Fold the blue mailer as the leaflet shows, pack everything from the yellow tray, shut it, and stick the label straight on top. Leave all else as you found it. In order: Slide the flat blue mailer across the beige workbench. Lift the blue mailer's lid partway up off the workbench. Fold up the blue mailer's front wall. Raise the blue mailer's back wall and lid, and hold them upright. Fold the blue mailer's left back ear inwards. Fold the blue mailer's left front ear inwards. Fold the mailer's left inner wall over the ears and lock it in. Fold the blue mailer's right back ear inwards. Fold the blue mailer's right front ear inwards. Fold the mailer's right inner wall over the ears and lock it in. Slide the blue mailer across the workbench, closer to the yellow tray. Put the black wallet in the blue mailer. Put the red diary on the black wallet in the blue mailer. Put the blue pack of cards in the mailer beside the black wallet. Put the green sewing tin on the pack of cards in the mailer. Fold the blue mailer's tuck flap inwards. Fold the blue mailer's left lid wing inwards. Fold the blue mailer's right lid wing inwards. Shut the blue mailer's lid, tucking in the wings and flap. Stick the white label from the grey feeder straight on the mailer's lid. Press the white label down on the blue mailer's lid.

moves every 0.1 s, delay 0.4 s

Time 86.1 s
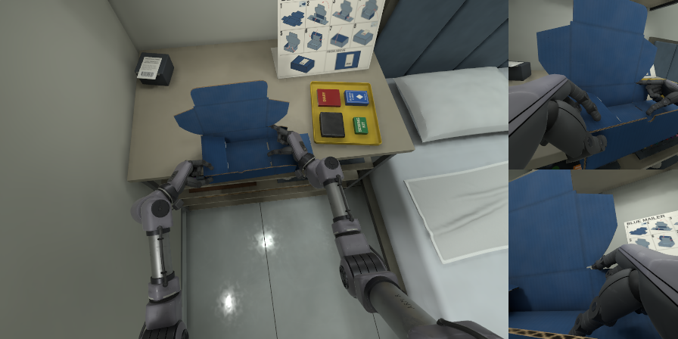C569 R517683349418545535505444583065t517495624i526607624m505544574r489540566l473537560e567648238 L463674314570568523506527404012t515474624i522438624m505455565r488458558l472461553e450652201 E491569

L504504500501512514500i500498500
L504505499503513514500
L505505498504513513500t500496500i500504499
L503506498502510508500t500490499i499512498m500500498r500500498l500500498
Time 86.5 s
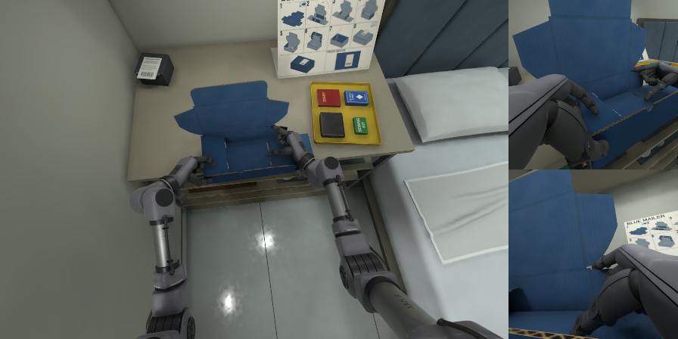C569 R517683349418545535505445583065t517495624i526607624m505544574r489540566l473537560e567648238 L463675315558580513490523403026t515481624i523424626m505456573r489460566l473463559e453651208 E491569

L502506499500506504500t501483498i499518497m500500497r500500497
L500506499t501483497i499519497m500500497l500500497
L500506499i499513497m500500497r500500497
L501506499500500500500t500489498i500504499m500500497r500500497l500500498
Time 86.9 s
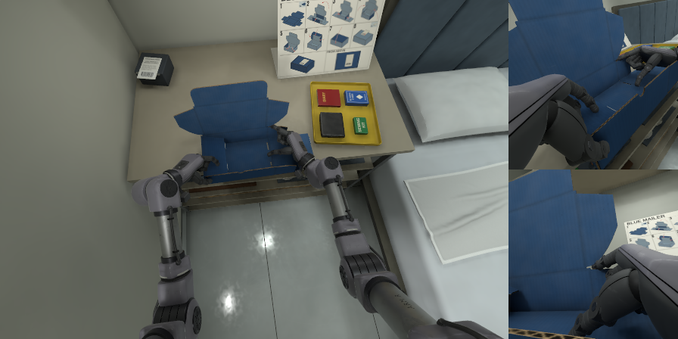C569 R517683349418545535505444583066t517495624i526607624m505544574r489540566l473537560e567648238 L464677315544589508470523407028t515482624i523421626m505456574r489460566l473463560e456650213 E491569

Lt499493499i500498501m500500497r500500497l500500498
Lt499495499i501496501m500500497r500500497l500500498
Lt498496499i500494501m500500497l500500498
Lt498497500i500495501r500500497l500499499
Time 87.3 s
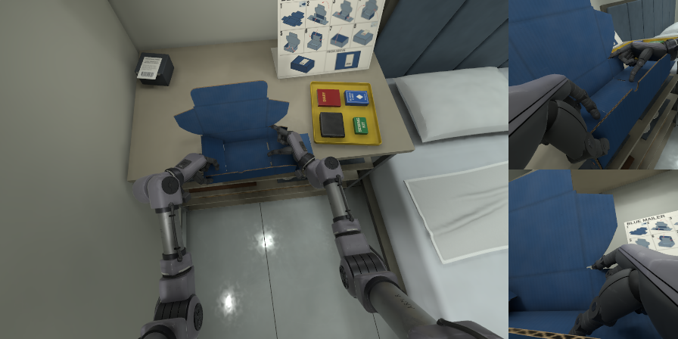C569 R517683349418545535505444583065t517495624i526607624m505544574r489540566l473537560e567648238 L465678315541591506464522409018t517478624i522435624m505456570r489459564l473462557e457650215 E491569

Lt498497500i500496501m500500501r500500498
L500506498t498497500m500500503r500500499l500499501
L500506498t498497500i500498500r500501501l500500502
L499506497499501499500t498498500i500498500m500500503
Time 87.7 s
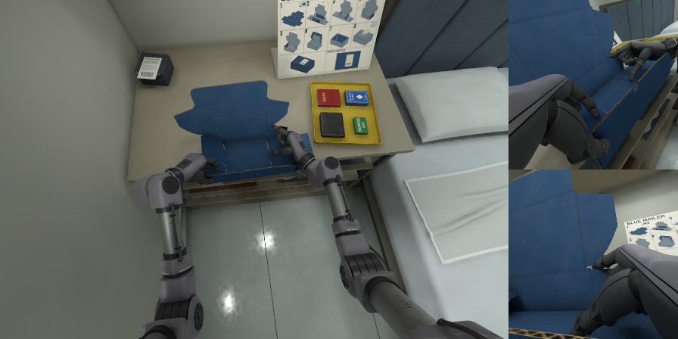C569 R517683349418545535505444583066t517495624i526607624m505544574r489540566l473537560e567648238 L465678315540591507463523410021t517480624i522432625m505456567r488459562l473462555e457650215 E491569

L499505496499502500500t498503500i500495500m500500503r500501503l500501502
L498505495500505502500t499509500i501491501m500500504r500501503l500501503
L497505496501508505500t499511499i501490500m500500504r500501503l500501503
L496505498501511508500i501491500
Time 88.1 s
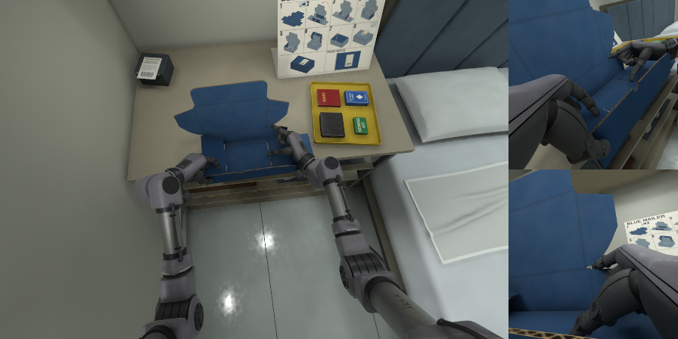C569 R517683349418545535505444583066t517495624i526607624m505544574r489540566l473537560e567648238 L465678316540591507463523410024t517481625i523428625m505456568r488459561l473461555e457650215 E491569

L494505500501514509500t500504500r500500503
Ri501505497 L493505501502516509500i501497500m500500504
L491506502502517508500r500500501
Ri501505497 L492506503502517508500
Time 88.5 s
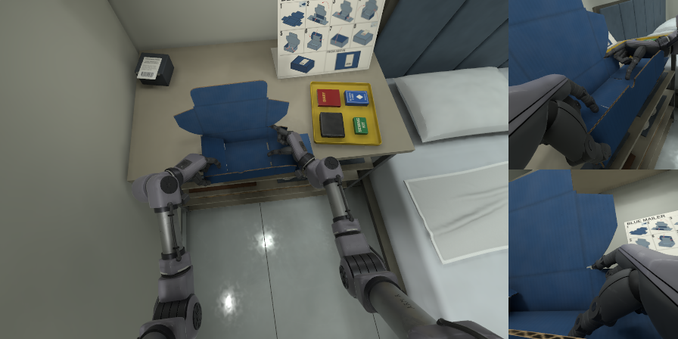C569 R517683349418545535505444583066t517495624i526607624m505544574r489540566l473537560e567648238 L464678315537593506456523413035t515488625i524419626m505456571r489460564l473463558e456650215 E491569

L491506504502517508500i500502500m500499505
L492505505502517508500
L492505505502517508500i500504500m500499506
L493505506502517508500i500506500
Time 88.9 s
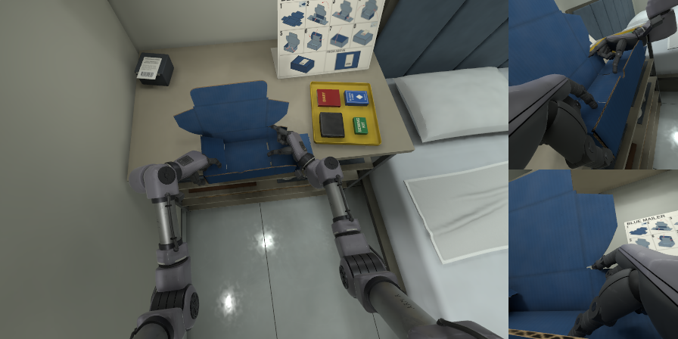C569 R517683349418545535505444583065t517495624i526607624m505544574r489540566l473537560e567648238 L462679315526597503437519425042t515492625i524412626m505456571r489460567l473463559e454649221 E491569

L494505506502517508500m500500506
L494505506502516508500i499508500m500500506
L494505504502514507500
L495505503501511506500i499509501m500499506
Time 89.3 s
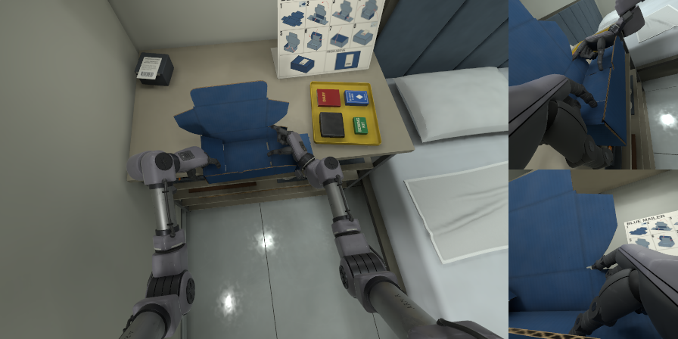C569 R517683349418545535505444583065t517495624i526606624m505544574r489540566l473537560e567648238 L459679318515599502418513444043t515492625i524411625m505456572r489460566l473463559e452646229 E491569

L496505501500506503500
L497505500i499510501
Li499510500
hold
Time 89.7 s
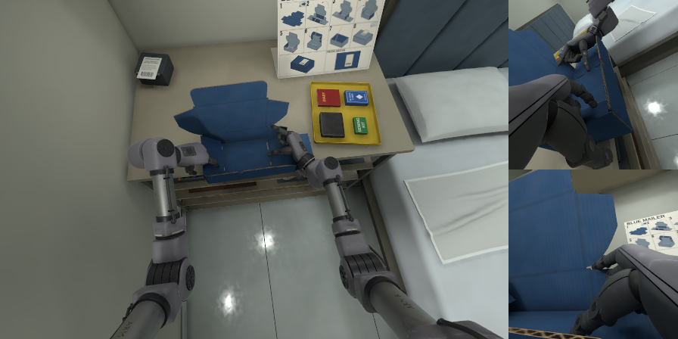C569 R517683349418545535505444583065t517495624i526606624m505544574r489540566l473537560e567648238 L457679320505600504407506464042t515492625i524411625m505457574r489460566l473463559e452643236 E491569

Li499510499
hold
Ri501506497
hold
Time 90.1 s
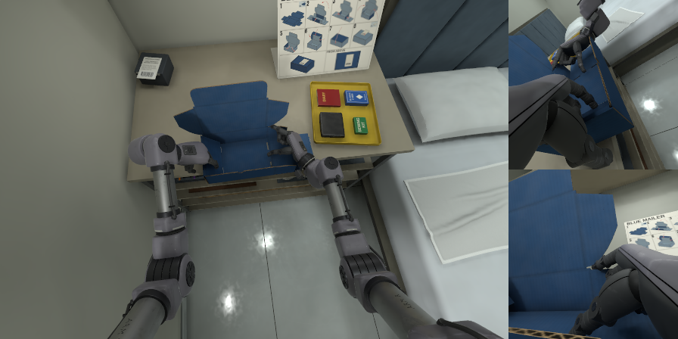C569 R517683349418545535505444583065t517495624i526606624m505544574r489540566l473537560e567648238 L457679321503600505405504469041t515492625i524414626m505457574r489460566l473463559e452642238 E491569

L497505499499500501500t500501500i500504500m500499503
L498505500499501502500t500498500i500501500m500499501
L499505500498502503500i500501500m500499500
L499505500498502503500i500501500
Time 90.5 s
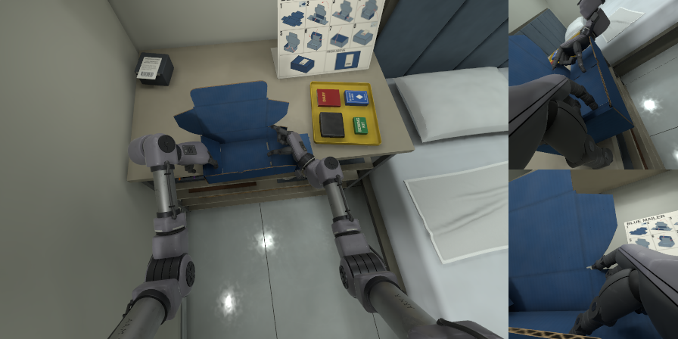C569 R517683349418545535505444583065t517495624i526606624m505544574r489540566l473537560e567648238 L457679321503600505405504469040t515492625i524416626m505457574r489460566l473463559e452642238 E491569

L499504500498502504500t500498500i500501500
L500504500498503504500t500498500m500500502
Ri501506497 L501504500497503504500t500498500i500501500
L501504500498503503500t500498500
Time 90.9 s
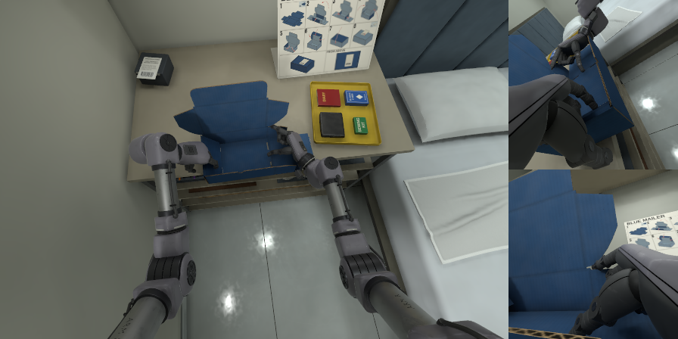C569 R517683349418545535505444583065t517495624i526606624m505544574r489540566l473537560e567648238 L457679321501600504404502471040t515491625i524415625m505457573r489460566l473463559e453641239 E491569

L501504500498503503500t500498500
L501504500498503504500t500498500
L502504500498503504500
L502504500498503504500t500498500
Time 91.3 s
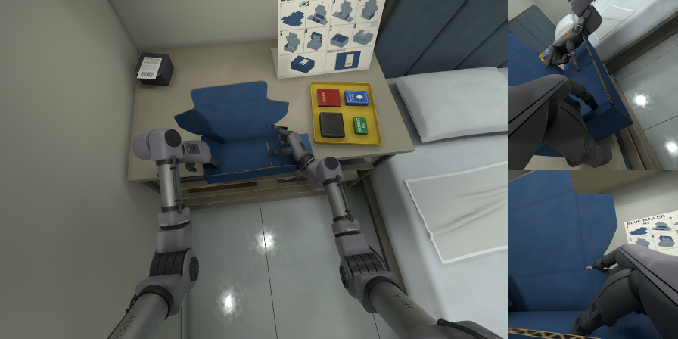C569 R517683349418545535505444583065t517495624i526606624m505544574r489540566l473537560e567648238 L457679321496600502403497475038t515489625i524415625m505457572r489460566l473463559e455640241 E491569

Ri501507497 L501504499498503503500
L501504499498503503500
L501504499498502504500t500498500
L502504500498503504500
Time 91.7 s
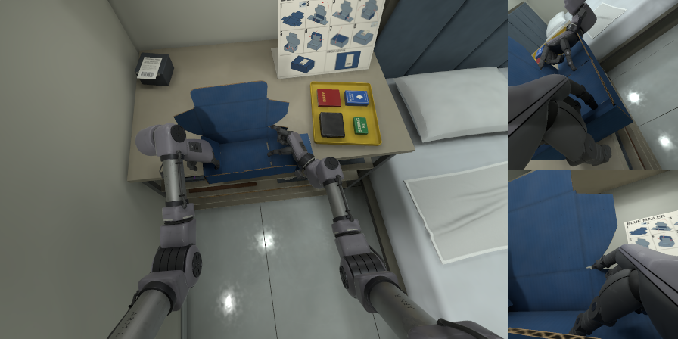C569 R517683349418545535505444583065t517495624i526606624m505544574r489540566l473537560e567648238 L457679322492600500402492479036t515487625i524415625m505457572r489460566l473463559e457638243 E491569

Ri501506497 L501504500498503503500t500498500
L500503499t500498500
Ri501505497 L499502498500500500500t499497500
L499502498501500499500
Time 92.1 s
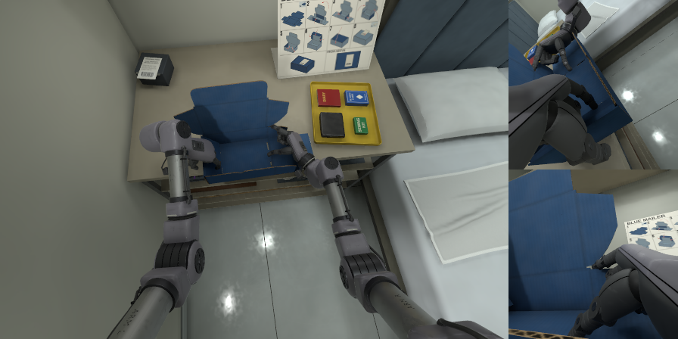C569 R517683349418545535504445583065t517495624i526607624m505544574r489540566l473537560e567648238 L458679322488599499402488483034t516485625i524415625m505457572r489460566l473463559e459637246 E491569

Ri501505497 L498502499500500498500t500497500
L498502499500500498500t500497500
Ri501505498 L498501499500499498500t500497500
L498501498500499498500t500497500
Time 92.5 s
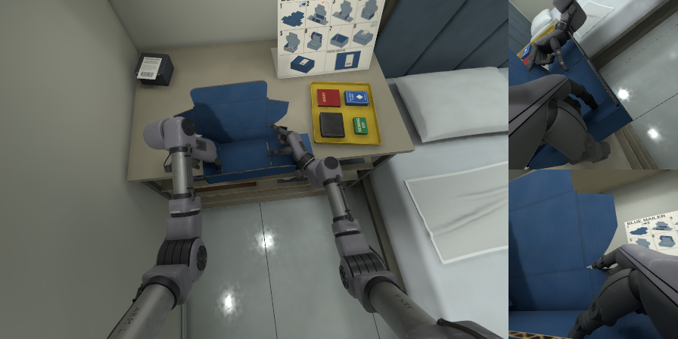C569 R517683349418545535504444583066t517495624i526607624m505544574r489540566l473537560e567648238 L459679322486599498402485487032t515483625i524415625m505456574r489460566l473463559e460635247 E491569

Ri501505497 L498501498500500498500t500497500
Ri501504498 L498501499501500498500t500496500
hold
Ri500503498 L498501498500499498500t500496499i500501500
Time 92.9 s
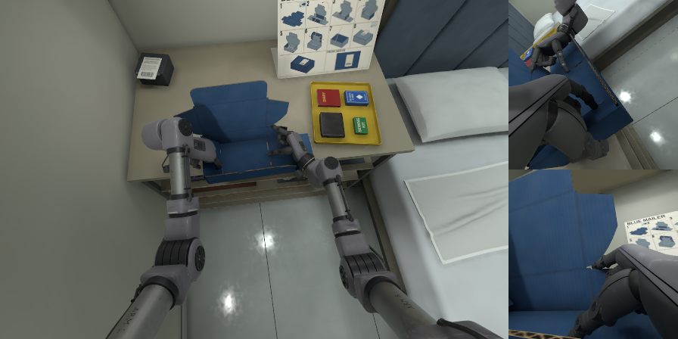C569 R517683349418545535505444583065t517495624i526607624m505544574r489540566l473537560e567648238 L458679322488599498402488487029t515479625i524415625m505456574r489460566l473463559e458636247 E491569

L498501498500500498500t500496499
L498501499500500498500t500497500
L499501499500500498500
L498501499500500498500t500499500
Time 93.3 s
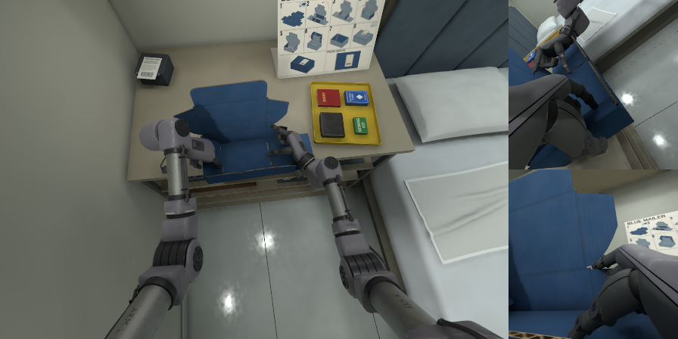C569 R517683349418545535504444583066t517495624i526607624m505544574r489540566l473537560e567648238 L458679322491600499401491487026t515475625i524414625m505456574r489460566l473463559e457636246 E491569

L498501499500500498500t500497500
L498501499500500498500
L498500498500499498500
Ri501505497 L498500498501499498500t500498500
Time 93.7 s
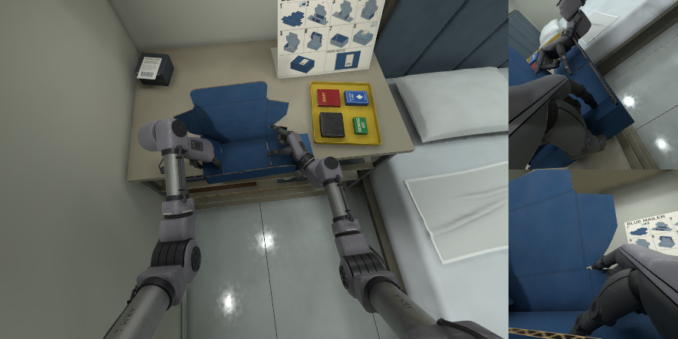C569 R517683349418545535505444583065t517495624i526606624m505544574r489540566l473537560e567648238 L458679322494600499401494486022t515472624i524413625m505456574r489460566l473463559e456636246 E491569

L498501499501500498500t500498500i500502500
L499501499500500498500
Ri501506497 L498500499500500498500t500498500
L498500499500500498500t500497500
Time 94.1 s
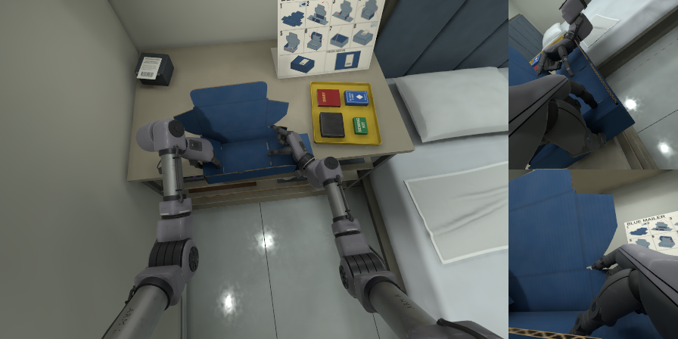C569 R517683349418545535505444583065t517495624i526606624m505544574r489540566l473537560e567648238 L458679322496600499401496487020t515470624i524413625m505456574r489460566l473463559e454637246 E491569

L499500499500500498500
L499500499500500498500t500497500
L499500499500500498500t500495498i499510500m500500499r500500499
Ri501506497 L499500499500500498500m500500498r500499498l500499499
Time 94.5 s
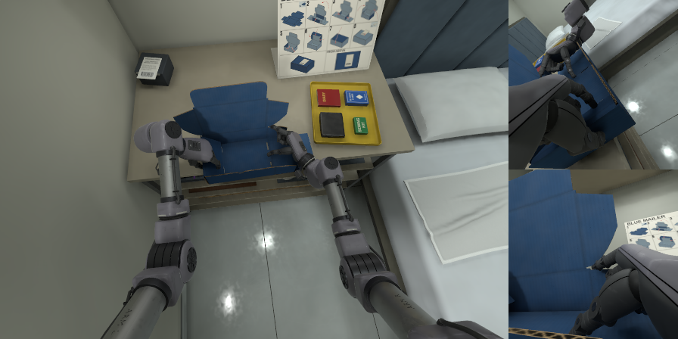C569 R517683349418545535505444583065t517495624i526606624m505544574r489540566l473537560e567648238 L458679322499600500401499486019t515468624i524412625m505456574r489460566l473463559e453637245 E491569

L499500499501500498500t500494498i499510500m500500497
L499500499501500498500t501494498r500500498l500499498
L499500499500500498500t501493498
Ri501507497 L500499500500500498500t501493498i500507500m500500499r500500498
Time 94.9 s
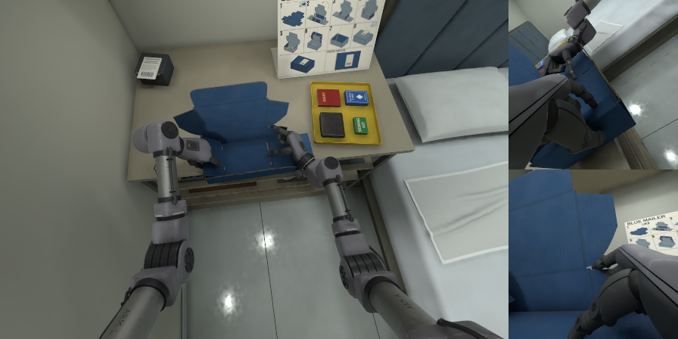C569 R517683349418545535505444583065t517495624i526606624m505544574r489540566l473537560e567648238 L458678322502600500401502486017t515466625i524412625m505456574r489460566l473463559e452637245 E491569

L500499500t501492498i500508500m500500499l500500499
L500500499500500499500t501490497i500509500
L500500499t501488496i500510499m500500499r500500499
Lt501487496i499511499m500500498l500500499
